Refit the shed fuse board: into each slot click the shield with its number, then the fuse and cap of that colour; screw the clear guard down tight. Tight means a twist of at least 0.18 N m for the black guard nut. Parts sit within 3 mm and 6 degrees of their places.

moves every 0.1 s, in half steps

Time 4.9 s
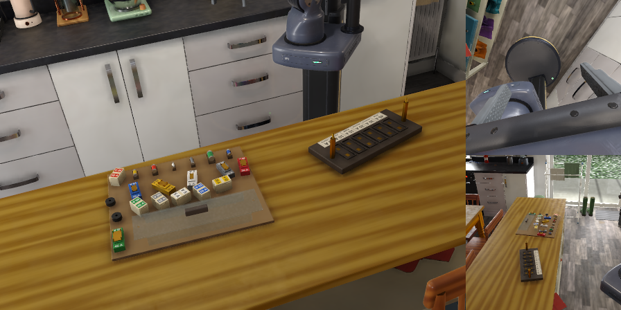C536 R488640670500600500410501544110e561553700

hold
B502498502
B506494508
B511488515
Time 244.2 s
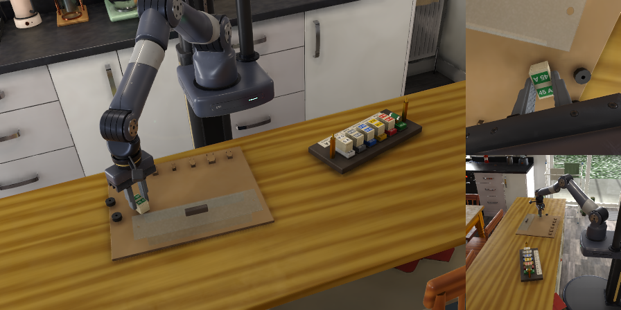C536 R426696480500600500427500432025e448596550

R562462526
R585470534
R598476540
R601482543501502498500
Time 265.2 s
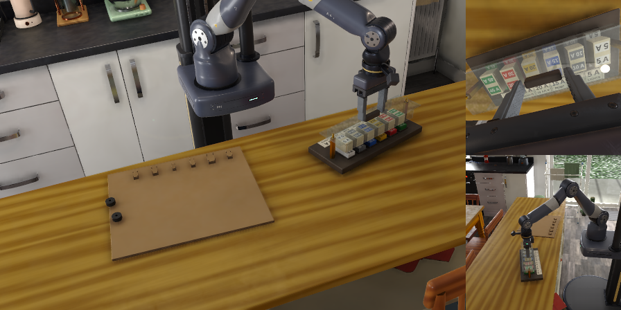C536 R581679537500600500416500445063e523581583

R454466489
R427476481500502500500
R408486476498506499500
R396494472498510499500
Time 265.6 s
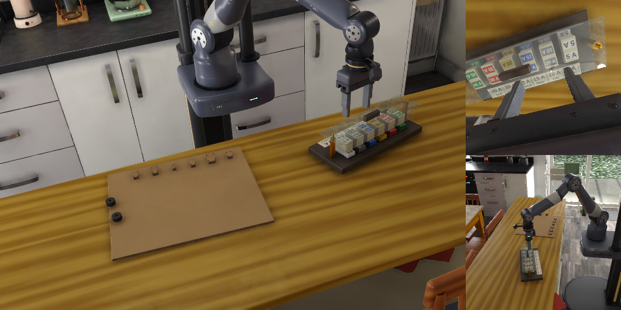C536 R567674533500600499415500447063e514574584

R393500473498512499500
R393502473497514498472
R394504471497516498500
R394506471496520499500
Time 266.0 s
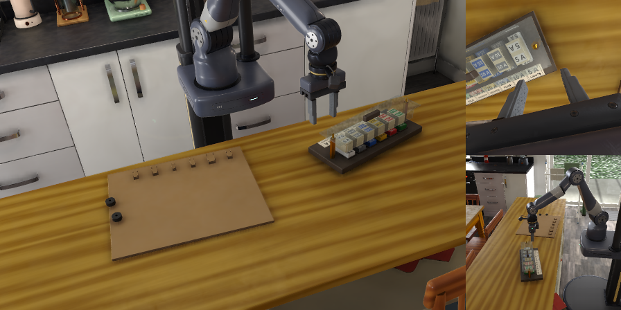C536 R544675527502600497410501457049e501568584

R396506472494522498500
R392506472494522498500
R394506471494524498500
R394506471493526500500
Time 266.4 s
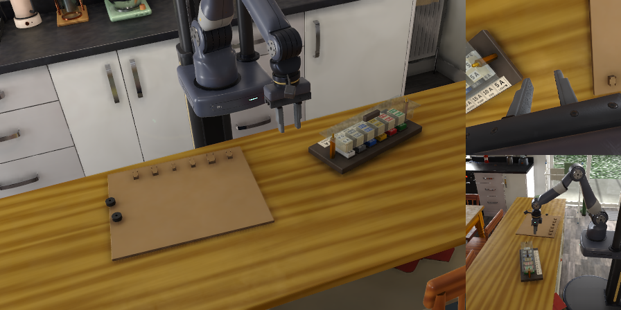C536 R521677521503600493404501473035e491565584

R392506472493526500500
R393508470493526500500
R394508471493528500500
R394506471493528500500
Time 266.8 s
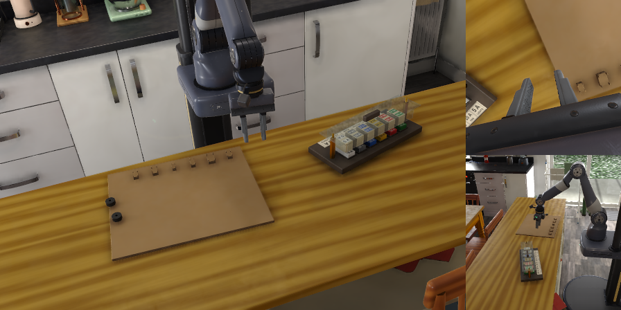C536 R498679514501599487400500493035e482564582

R393506473493526500500
R392508472494526501500
R394508471493526503500
R394506471493526503500
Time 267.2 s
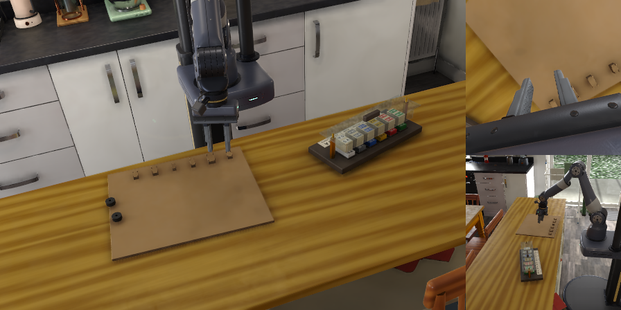C536 R474680508498598483401500514035e473565579

R393506473493524503500
R393506473493522503500
R396508472494522501500
R394506471494520501500
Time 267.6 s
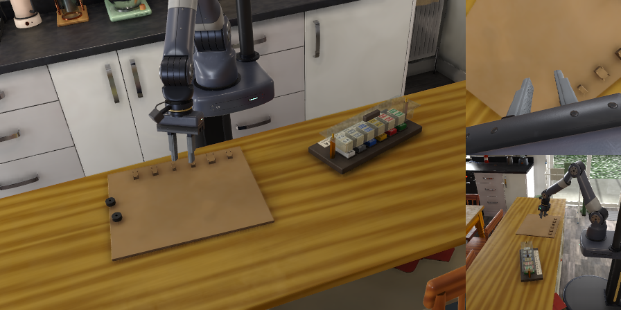C536 R451682501494598479405501531035e464568575

R395508474495516504500
R393508473496514502500
R396510472496512502500
R397514475498510503500
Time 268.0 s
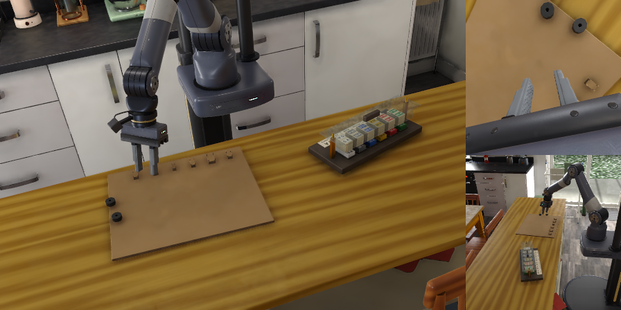C536 R427684495490597477409501542035e453574570

R400516477499506502500
R410520477
R424524481499502502500
R448526488
